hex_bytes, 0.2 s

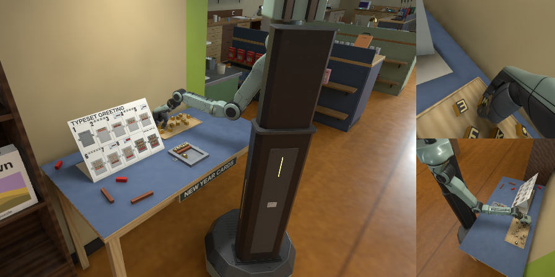R -270 807 1484, -5 100 2, -91 -5 40, 11, tips 19 34 148, 21 76 150, 8 52 89, -13 48 80. Base. Camera 835, 2 51 86, 100 -4 0

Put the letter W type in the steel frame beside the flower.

800800800800800800FFF80086E7E180F79A7E47FF7F37D18008007E6800800800
